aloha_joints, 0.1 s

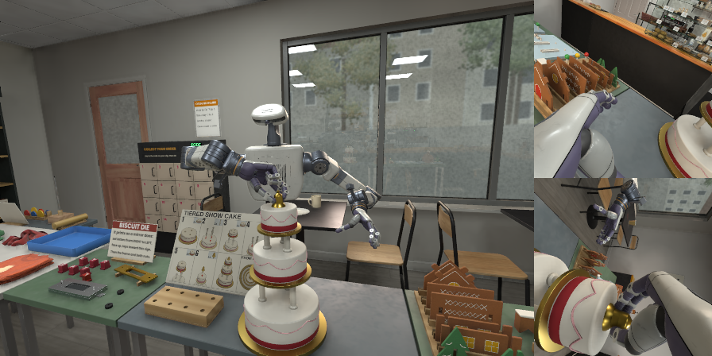R joints 102 17 -96 52 -25 60 50, 699 36 401, 58 56 -60, -68 73 2, 20, tips 13 27 124, 23 63 125, 6 62 125, -10 43 56, -22 42 51. L joints -23 51 13 134 29 -45 94, 478 301 192, 53 -63 -57, -77 -64 0, 96, tips 15 28 114, 21 -121 114, 4 -122 115, -12 -123 111, -28 -118 91. Torso joints 708. Base. Camera 1469 69 588, -98 -8 -16, -7 100 -4
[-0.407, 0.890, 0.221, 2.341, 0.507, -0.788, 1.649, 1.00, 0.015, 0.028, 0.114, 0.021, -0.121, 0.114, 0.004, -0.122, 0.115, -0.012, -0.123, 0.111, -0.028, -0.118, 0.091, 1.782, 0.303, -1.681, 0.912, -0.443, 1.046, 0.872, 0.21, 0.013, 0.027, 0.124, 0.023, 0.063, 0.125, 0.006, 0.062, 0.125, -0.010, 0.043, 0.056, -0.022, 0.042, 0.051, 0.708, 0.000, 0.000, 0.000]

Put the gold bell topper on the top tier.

[-0.403, 0.891, 0.218, 2.339, 0.508, -0.789, 1.649, 1.00, 0.015, 0.028, 0.114, 0.021, -0.121, 0.114, 0.004, -0.123, 0.115, -0.013, -0.122, 0.112, -0.028, -0.119, 0.091, 1.785, 0.295, -1.686, 0.899, -0.446, 1.057, 0.879, 0.06, 0.016, 0.042, 0.121, 0.022, 0.055, 0.123, 0.006, 0.056, 0.123, -0.010, 0.043, 0.056, -0.021, 0.041, 0.051, 0.707, 0.000, 0.000, 0.000]
